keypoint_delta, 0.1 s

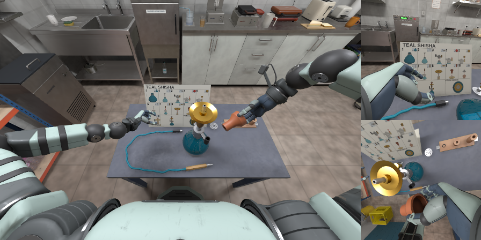R 213 357 261, -84 34 -42, 24 93 27, 49, tips 12 7 105, 17 69 105, 3 70 105, -11 65 102. L -137 520 372, 77 61 19, 25 -1 -97, 28, tips 12 -11 104, 12 -67 106, 5 -37 62, -8 -34 55. Base. Head 0 55. Camera 1459, 0 82 57, 100 0 0

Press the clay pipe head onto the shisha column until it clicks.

R486490514520518479505488483t503546484i499472493m501484496r500494499 L500500500499500505501500496t500500500i500499500m500500499r500500500 B500500500
